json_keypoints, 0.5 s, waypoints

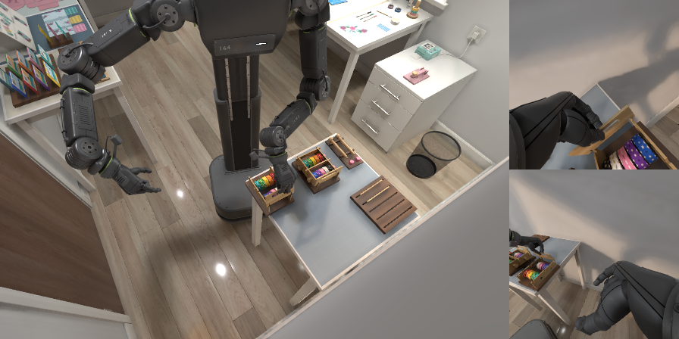R 425 -352 252, -35 53 -77, 92 35 -18, 39, tips 12 4 104, 12 74 105, 5 37 62, -8 34 56, -18 33 50. L 472 55 122, 12 -4 -99, -95 -31 -10, 0, tips 12 -30 105, 18 -42 104, 3 -42 103, -8 -34 56, -18 -33 50. Base. Camera 906 -140 986, -53 12 -84, 21 98 1
{"right": {"points": [467.2, -416.1, 344.4, 398.0, -362.6, 257.1, 452.1, -342.1, 246.6], "thumb": [12.3, 4.1, 104.4], "index": [12.0, 74.4, 105.2], "middle": [5.4, 36.6, 62.4], "ring": [-8.4, 33.6, 55.6], "little": [-17.6, 33.3, 49.9]}, "left": {"points": [458.0, 60.2, 240.7, 462.8, 52.4, 120.7, 481.7, 58.5, 122.7], "thumb": [11.9, -29.5, 105.4], "index": [17.6, -42.0, 104.1], "middle": [3.4, -42.0, 103.4], "ring": [-8.3, -34.0, 55.5], "little": [-18.0, -32.9, 50.3]}, "base": [0.0, 0.0, 0.000]}

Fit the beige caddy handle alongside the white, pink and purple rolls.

{"right": {"points": [467.2, -416.1, 344.4, 397.8, -362.7, 257.2, 452.3, -342.1, 246.6], "thumb": [12.3, 4.2, 104.4], "index": [12.0, 74.5, 105.2], "middle": [5.5, 36.6, 62.5], "ring": [-8.4, 33.7, 54.9], "little": [-17.4, 33.3, 50.1]}, "left": {"points": [458.6, 57.7, 236.7, 463.3, 49.9, 116.6, 482.3, 56.0, 118.6], "thumb": [11.8, -38.6, 103.0], "index": [17.3, -37.4, 102.0], "middle": [3.9, -38.2, 101.4], "little": [-17.8, -32.9, 50.4]}, "base": [0.0, -0.1, 0.000]}
